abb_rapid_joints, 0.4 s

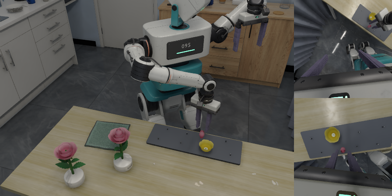R joints 103 14 -112 102 -81 69 -39, 402 -22 82, 0 0 -100, -84 -54 0, 38. L joints 0 127 42 118 -37 101 -132, 271 272 398, 0 0 -100, 0 -100 0, 128. Torso joints 312. Base. Camera 1239 -588 994, -76 26 -59, 35 94 -4
T_ROB_R: MoveAbsJ [102.5,14.2,-112.4,101.5,-81.3,69.0,-39.0], vmax, fine, tool0;
T_ROB_R: g_MoveTo 37.9;
T_ROB_L: MoveAbsJ [-0.2,127.2,41.9,117.8,-37.3,100.7,-132.1], vmax, fine, tool0;
T_ROB_L: g_MoveTo 128.0;
Set_torso [312.4];
Set_base [0.0,0.0,0.0];

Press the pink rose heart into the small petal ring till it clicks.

T_ROB_R: MoveAbsJ [101.6,14.0,-113.0,101.3,-82.3,68.2,-38.9], vmax, fine, tool0;
T_ROB_L: MoveAbsJ [-0.3,127.2,41.9,117.7,-37.3,100.7,-132.1], vmax, fine, tool0;
Set_base [-0.1,0.0,0.0];
